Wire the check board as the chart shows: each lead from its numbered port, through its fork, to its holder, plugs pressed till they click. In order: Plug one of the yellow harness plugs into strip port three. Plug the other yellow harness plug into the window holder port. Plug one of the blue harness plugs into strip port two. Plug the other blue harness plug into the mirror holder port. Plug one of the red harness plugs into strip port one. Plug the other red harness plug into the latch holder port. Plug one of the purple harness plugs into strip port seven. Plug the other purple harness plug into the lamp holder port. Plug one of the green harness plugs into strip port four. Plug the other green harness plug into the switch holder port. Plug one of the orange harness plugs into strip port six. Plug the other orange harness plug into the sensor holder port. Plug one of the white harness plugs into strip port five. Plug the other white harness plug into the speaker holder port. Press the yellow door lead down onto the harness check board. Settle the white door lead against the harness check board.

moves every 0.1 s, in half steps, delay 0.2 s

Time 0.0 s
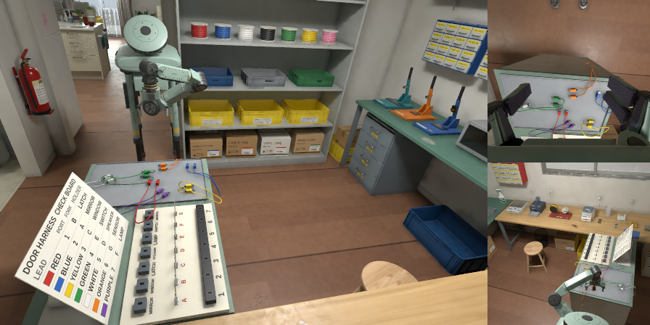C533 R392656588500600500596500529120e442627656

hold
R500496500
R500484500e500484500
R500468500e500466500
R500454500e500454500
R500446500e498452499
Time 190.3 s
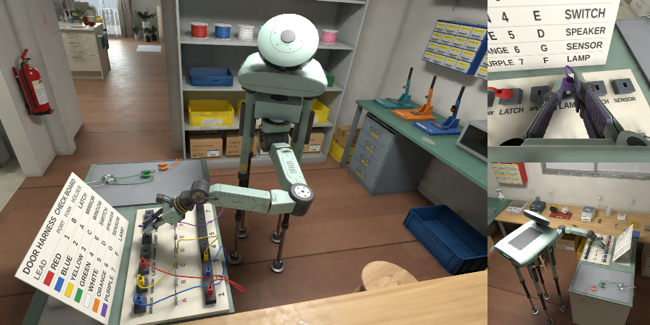C533 R428695427423563489488502599017e566667442

R500512503490494515500
R502514501
R500518500499500502500
R500518500
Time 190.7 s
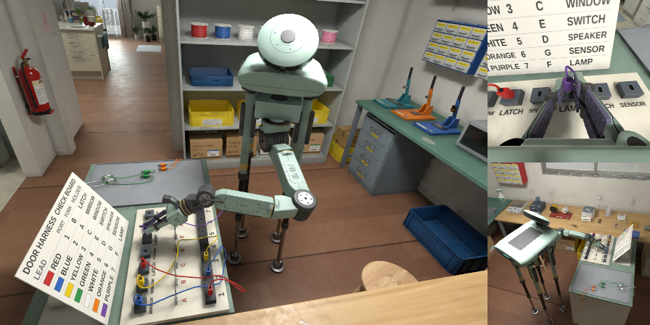C533 R428698427417552482482507598017e569676445

R498518499
R498518499
hold
hold
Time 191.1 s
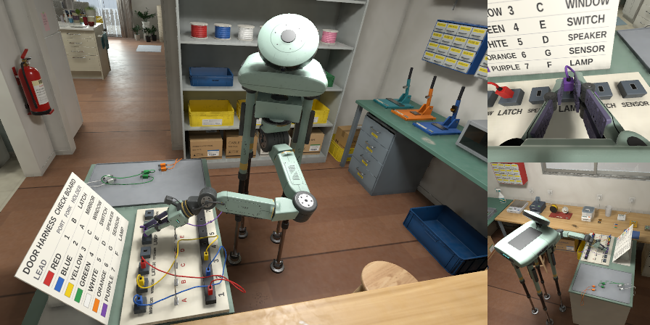C533 R429698427416550481483508598017e570677446

R498506499
R498498499502500497500
R498498499500500503500
R498500499497500510500
R499508502498500509500
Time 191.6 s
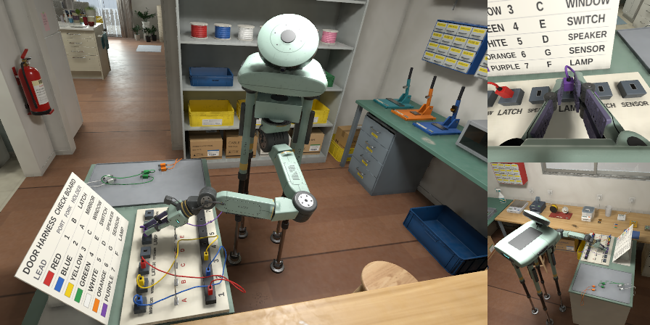C533 R428698427416551481483507598017e570677445

R500514500
hold
hold
R498502499
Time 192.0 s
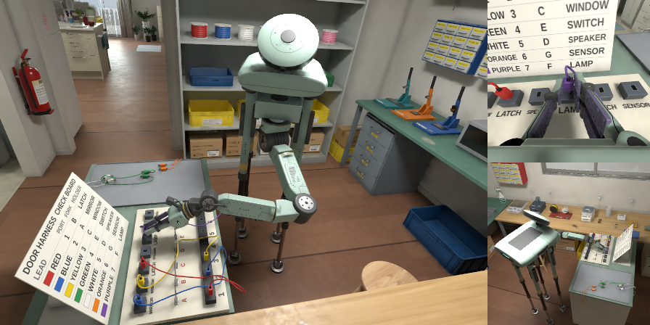C533 R428698427413546481482508598017e571681447

R498494499
R498490499503500490500
R500490500504500482500
R500498500504500482500
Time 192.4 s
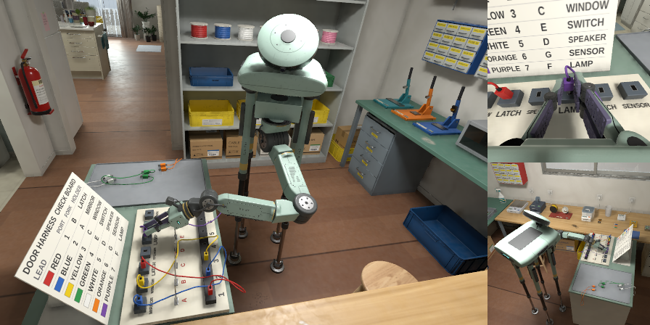C533 R428698427414547481482507598017e570679446

R500506500503500487500
R500512500
R500512500
R500512500
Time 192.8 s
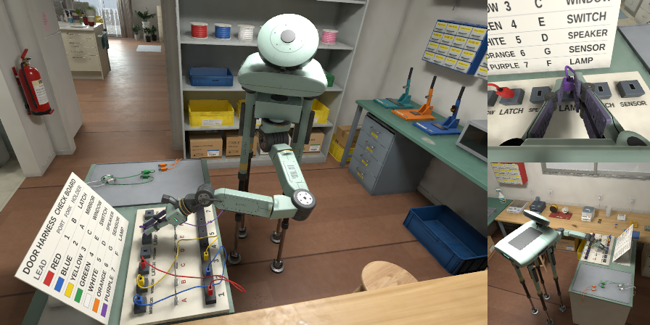C533 R428698427420557482483507598017e567673443

R500512500
hold
hold
R499504502501500498500
R499498502502500501500
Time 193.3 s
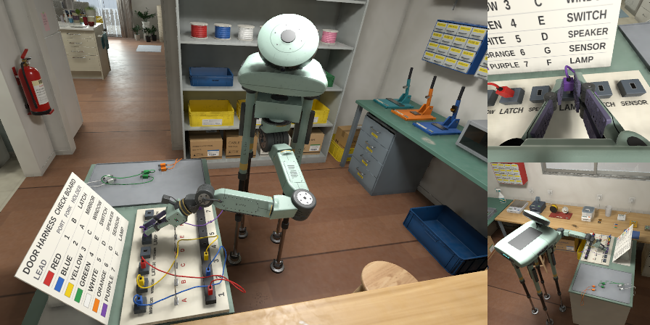C533 R428698427419556482483508598017e568673444

R499498502501500506500
R499502502498500509500
R500508503e508512506
R500512503e505508504
R500510500e502504501
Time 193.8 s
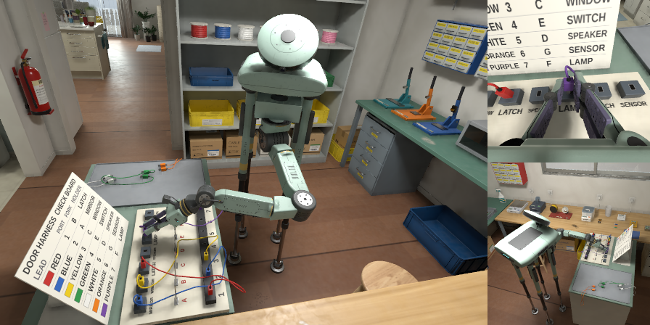C533 R428698427417553482483507598017e569676445

Re502504501
hold
hold
R500512497
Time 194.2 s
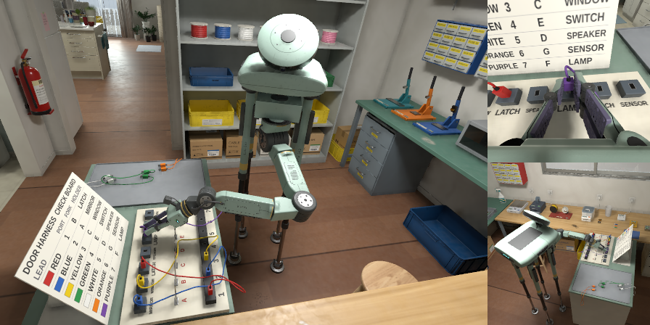C533 R428699428416552482483507598017e569676445

R500516497
hold
hold
R500510497500506497500
R500504497500512497500
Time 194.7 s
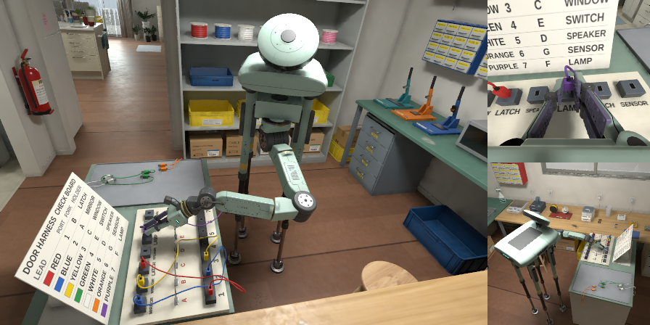C533 R428699428416551482483507598017e569677445

R500508497
R500514497
hold
hold
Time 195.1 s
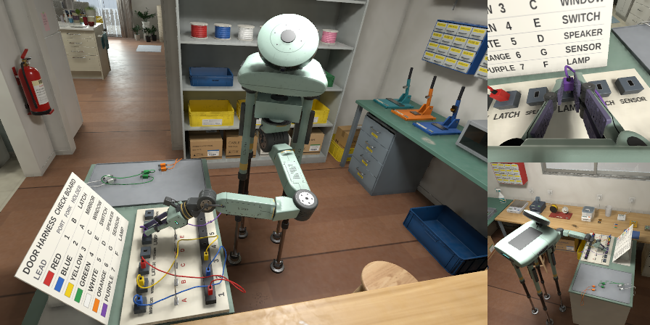C533 R428699428415551486489507599017e570674445

hold
R498514499
R498520499
R498526499
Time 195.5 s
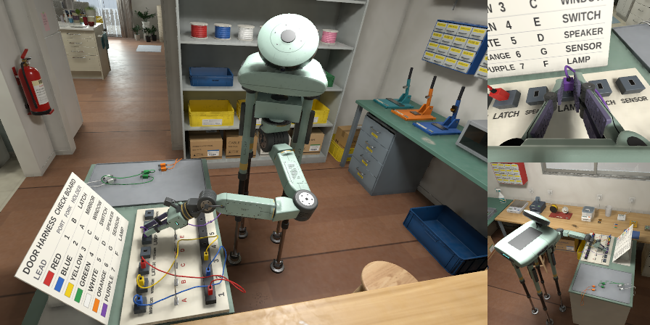C533 R428700428415551486488507599017e570675445

R497530498
R497532498
hold
hold
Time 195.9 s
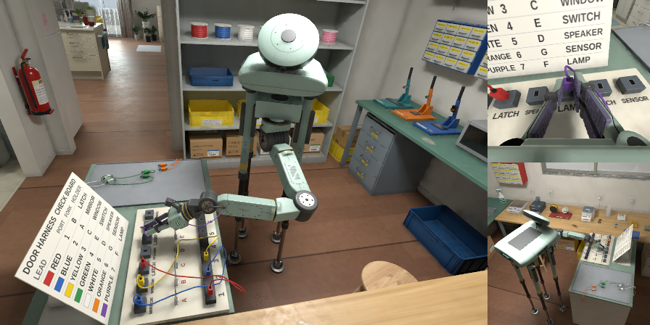C533 R429700428414549486488508599017e571677446

R495530496504502485500e484476488
R492530497505502481500e478466483
Re477476487
R494530498
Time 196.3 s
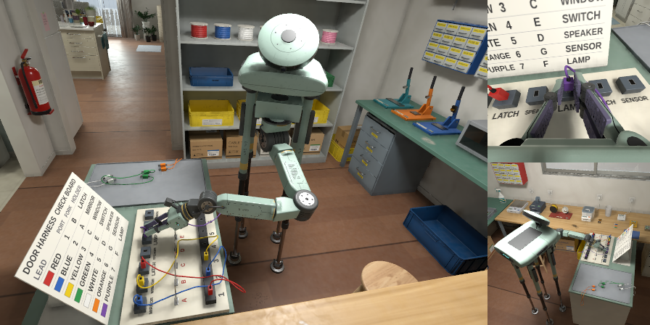C533 R428700427416552487489507599017e569673444

hold
hold
R497532498501500498500
R498532499500500503500
R501532498498500506500
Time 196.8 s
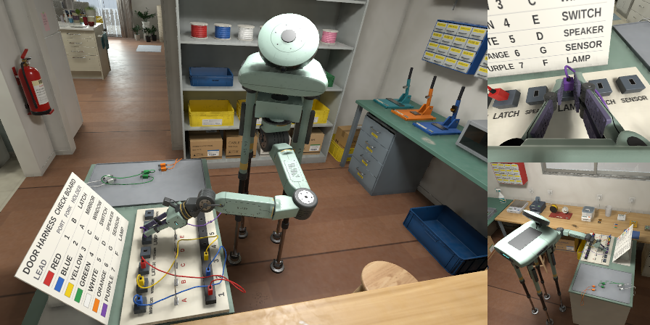C533 R428700427416553487489507599017e569673444

R500532500498500506500
R498530499
hold
hold
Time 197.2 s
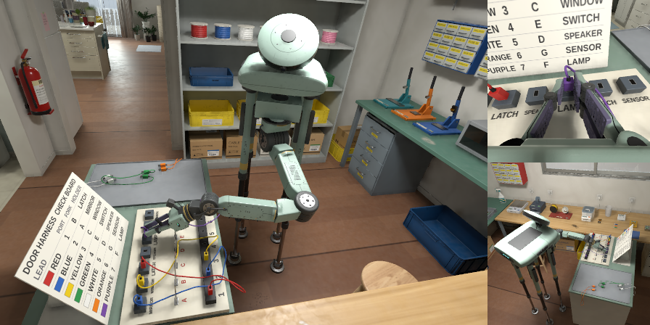C533 R429700428412545485488508599017e572679447

R498528499501500496500
R500530500500500500500
R500530500499500502500
R500530500500500500500
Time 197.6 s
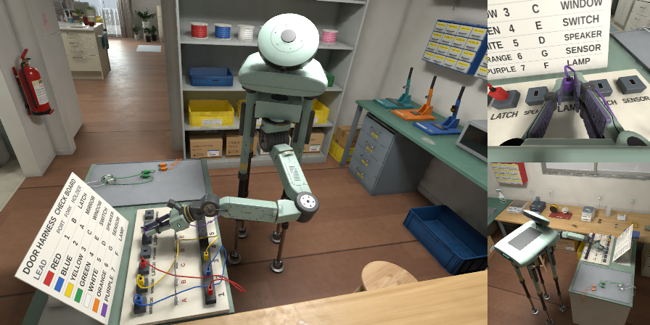C533 R429701428411543485488508599017e573681448

hold
R498528499
hold
hold
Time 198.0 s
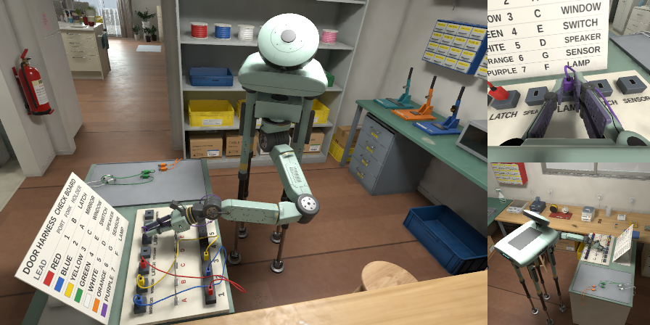C533 R429701428409539485487508599017e574683449

R496528499503500487500
R494526498505500481500
R490526497507500472500
R488524496506500467500
R490524497505500468500
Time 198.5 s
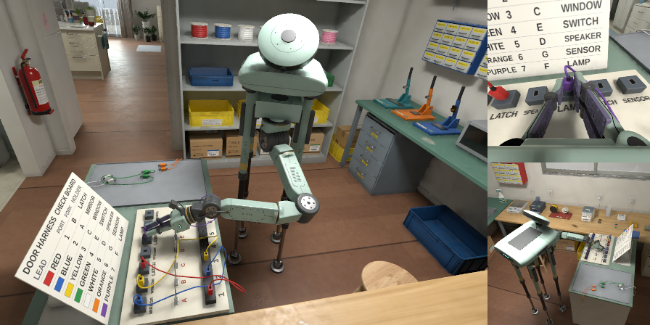C533 R429701428411544486488508599017e572678446

R490524497504502475500
hold
hold
hold
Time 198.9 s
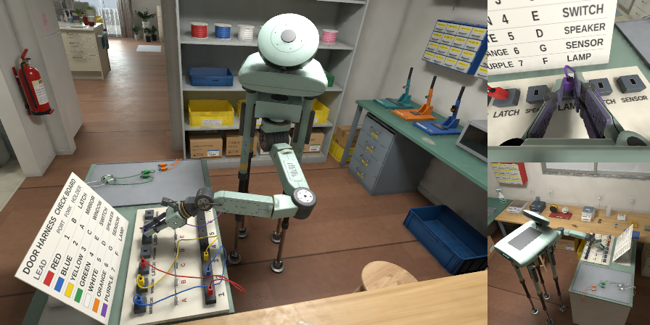C533 R428700427420558487489506599018e567670443

R496520499
R497514500501500496500
R499506502500500497500
R502502501500502500510
R502500501500502500504
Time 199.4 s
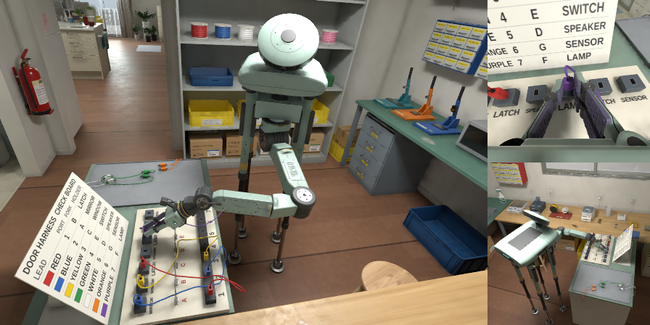C533 R428700427420558487488506599018e567670443

hold
R499498502
hold
hold
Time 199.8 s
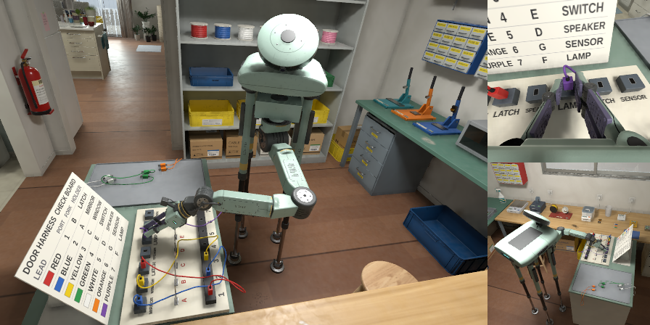C533 R428700427420558487489506599022e567670443

hold
R500500500499494504500
R500500503498490509500e509520507
R500500503497488510500
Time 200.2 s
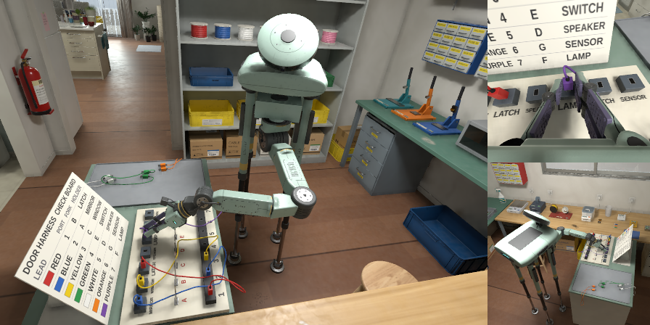C533 R428700427419557486487506599022e567670443

R500498503495488509500
R502498501498492506500
R502500501499496502500
hold
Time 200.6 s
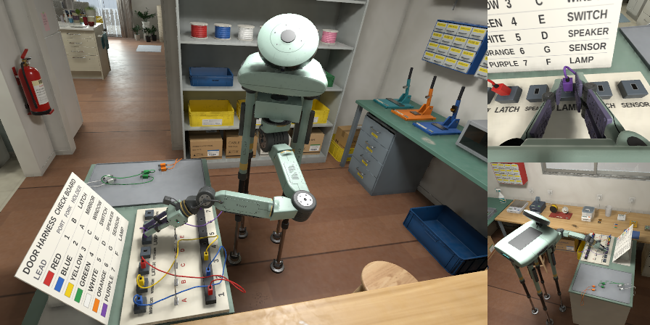C533 R428700428417552479479507598022e569676445

R499500502500500500478
hold
hold
hold
hold
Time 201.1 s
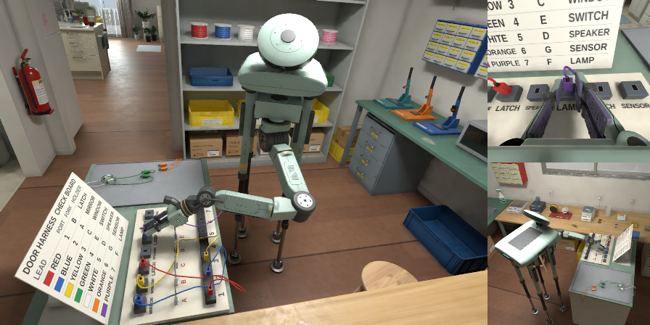C533 R428699428417552478479507597022e569677445

hold
hold
hold
hold
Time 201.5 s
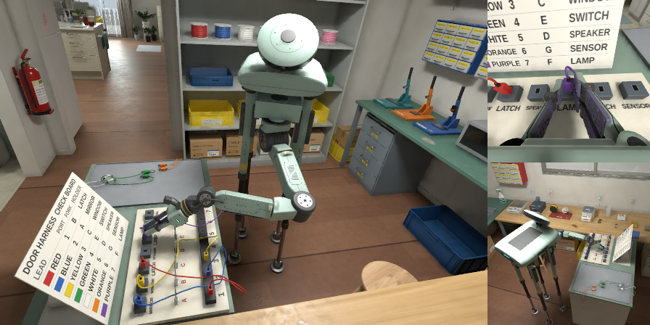C533 R428699428417552478478507597017e569677445

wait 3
R499508502
R499514502
R499520502
R497526500
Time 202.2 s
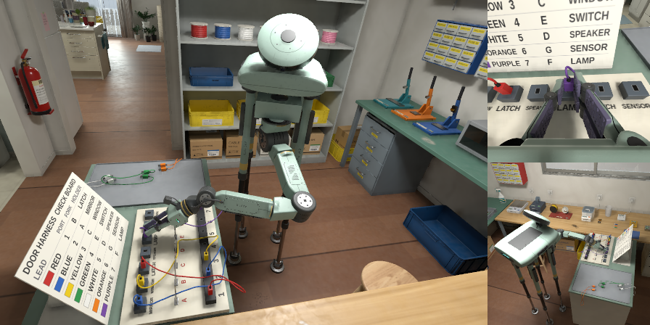C533 R428699428417551478478508597017e569677445

R497526500
R497526500
hold
hold
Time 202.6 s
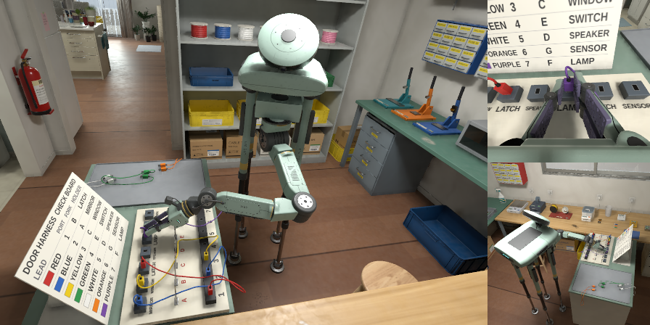C533 R428700428416549477478508597017e569679446

R494528501504500488500
R493530499505500484500
R493532499505500484500
hold
hold
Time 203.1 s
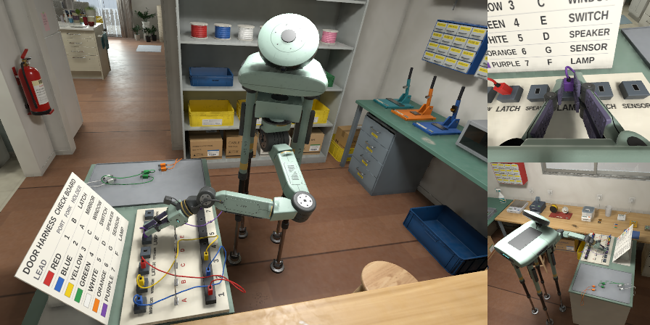C533 R428700428418553478479508597017e568676445

R497532500501500498500
R500534500502500504500
R500534500501500506500
R502534501501500506500e510526513
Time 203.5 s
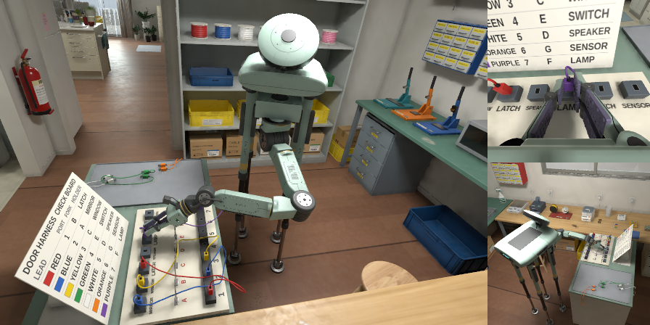C533 R428700428417551477479508597017e569679446

R499532502
hold
hold
R497530500501500496500
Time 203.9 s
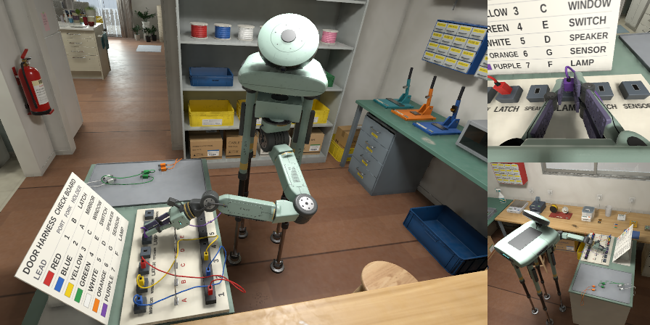C533 R429700428413544477478508597017e571682448

R499532502501500498500
R499532502502500501500
R499532502502500501500
hold
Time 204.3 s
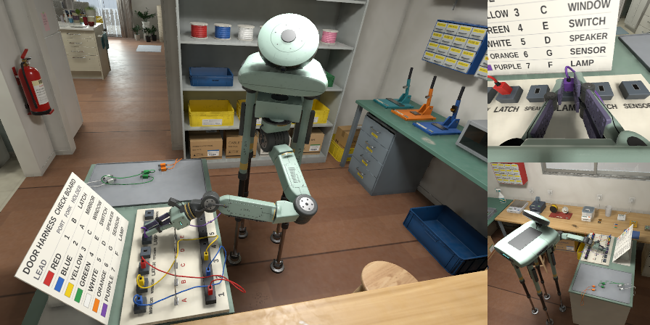C533 R429700428412542477478508597017e573685450

hold
R494528501504498485500
R493528499506498479500
R488528498507500472500
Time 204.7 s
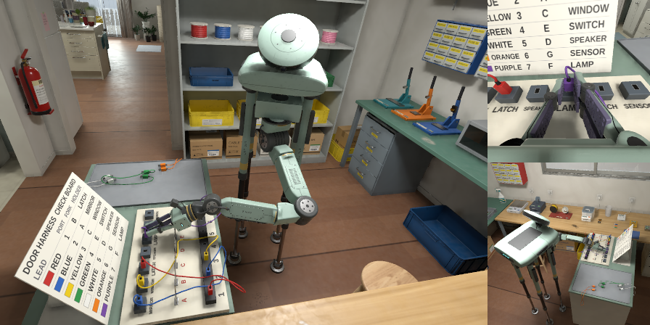C533 R429701428411539477478507597017e573686450

R488526498508500468500
R488526498506500469500
R490526500506500477500
R490526500505500484500
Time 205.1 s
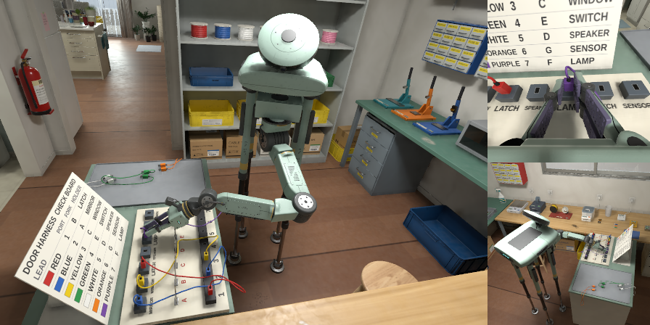C533 R428700428418553478479507597017e567675444

hold
hold
R494516501501500498500
R496506502500500503500e502502501
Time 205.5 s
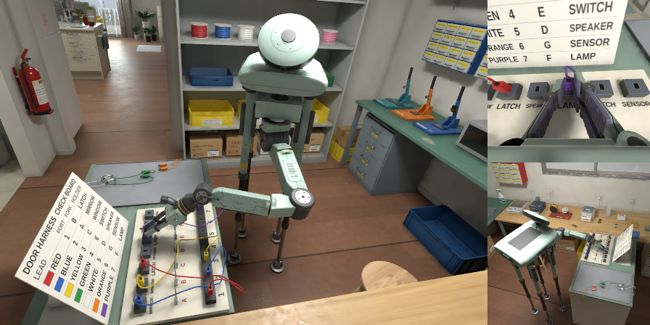C533 R428700428422559479479507597017e566672443

R496496502499502507500
R498484503498502509500
R498474503
R498468503499500504500
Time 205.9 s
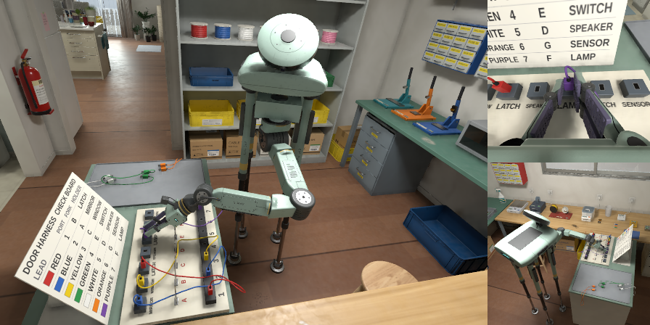C533 R428700428421557479479507598017e567673443

R496464502502500491500
R494462501505500481500
R492464501505502478500
R496458502502502484500
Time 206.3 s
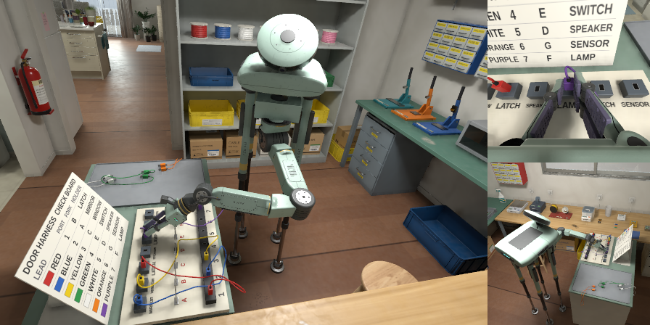C533 R428699427425563480479506598018e563665441

R496460502
R498466503498500503500
hold
R496484505
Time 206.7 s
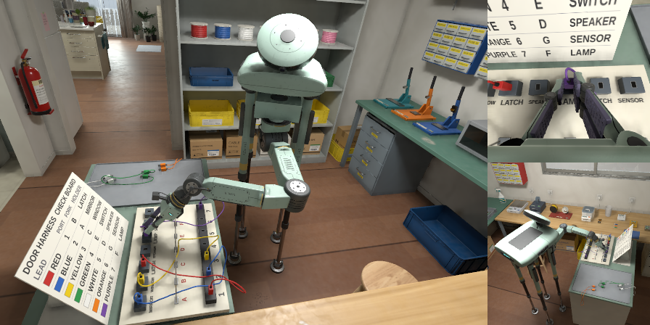C533 R428696427434573482480505598016e559658439

R495512496
hold
R500506500500500500509
R507500501502500497500
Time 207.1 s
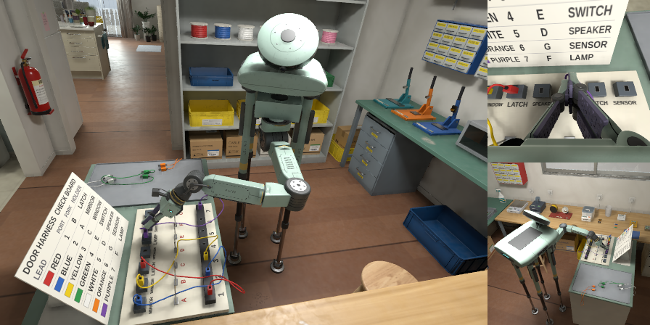C533 R427694428432571482480506598000e558658439

R512500502507500495518
R513500500507498495500
R513500500507498495514
R513500500508498493500
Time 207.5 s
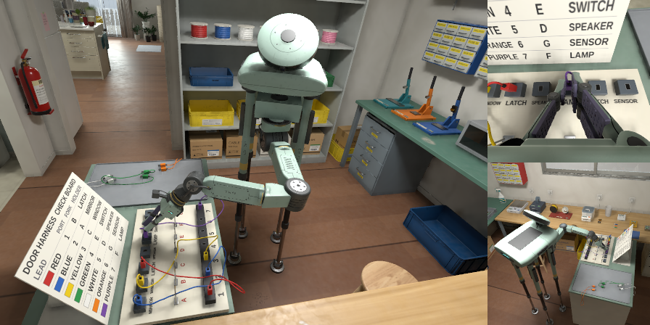C533 R429694428434573484480504598017e559657439

R513500500508498493500
R507498501
hold
hold
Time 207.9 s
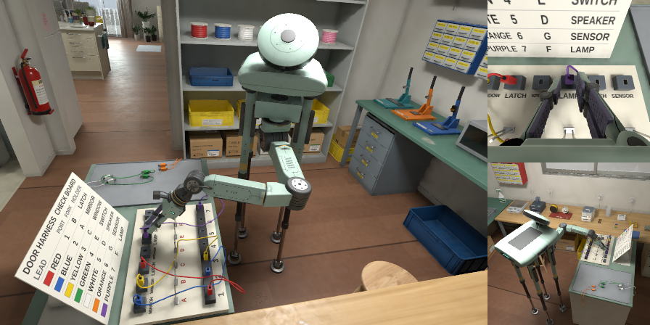C533 R431694428437577486478500598027e560656439

hold
hold
R496508499
R488516498
R484520498
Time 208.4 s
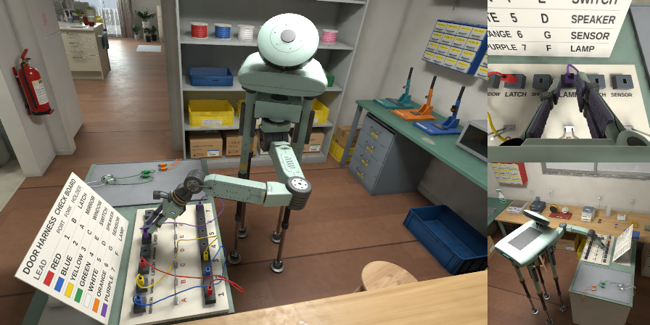C533 R431695428437577486478500598027e559656439

R484520495
R485518496
R487516497
R491510498
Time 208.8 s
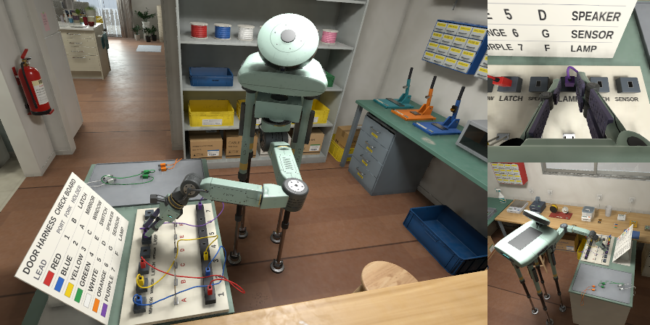C533 R428699427437577486479500598027e556658439

hold
hold
R500500500500500500473
hold
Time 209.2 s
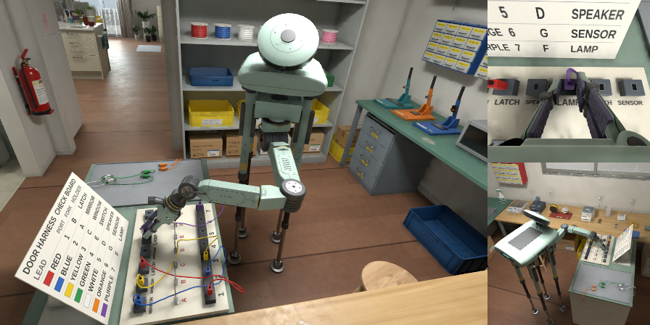C533 R427700427437577486478500598027e555659439

hold
hold
hold
hold
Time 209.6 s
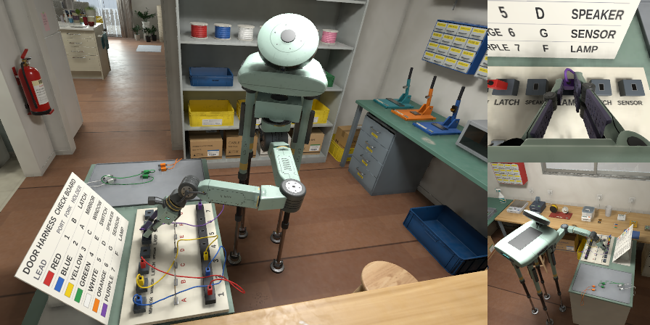C533 R426700427437577486479500598018e555659439

hold
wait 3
R501506498500500497500
R500512500
R498518499501500496500
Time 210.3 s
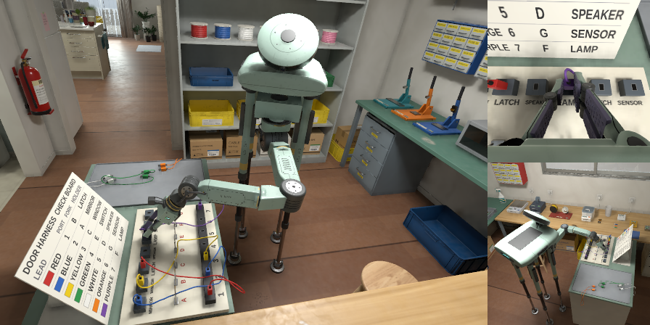C533 R426700427437577486479500598017e555659439

R498524499
hold
hold
R497526498502500488500
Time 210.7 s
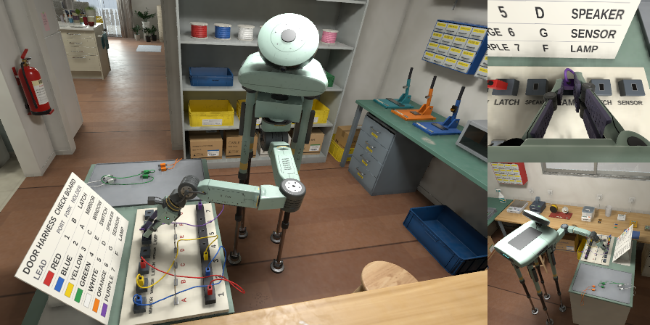C533 R426700427437577486478500598017e555659439

R495524496504500485500
hold
hold
hold
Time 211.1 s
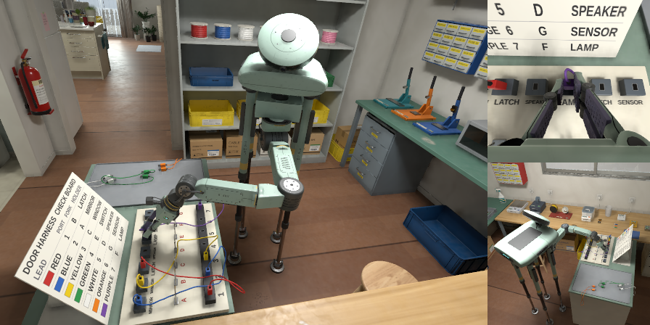C533 R426701427441580487479500598017e552657438

R498520499500500497500
R501514498500500500500
R501508498500500503500
R503502500500500503510
R501500498
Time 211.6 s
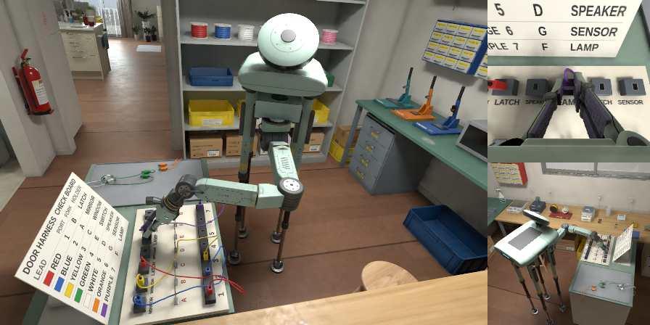C533 R426701427440579487479500598017e554658439

R501500498500498500500
hold
hold
hold
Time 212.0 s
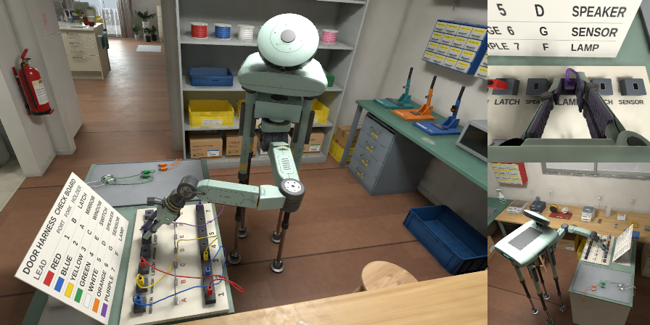C533 R427701426439578487478500598027e554658439

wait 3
R509486502
R519470505
R533446510500504500500
R540428514501508496500
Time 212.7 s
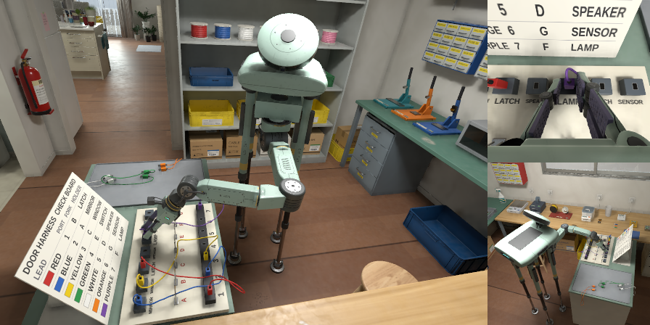C533 R428699427439578486478500598027e556657439

R524416527502528488500
R502420540502548481500
R486440547500558477500
R480460551499562476500
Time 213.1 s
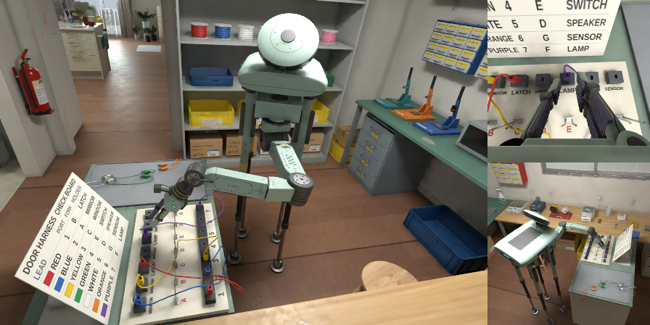C533 R434684431441581495491500600027e557647439

R478478554496562476500
R479490552493560477500
R478496554490560477500
R479502552489560479500
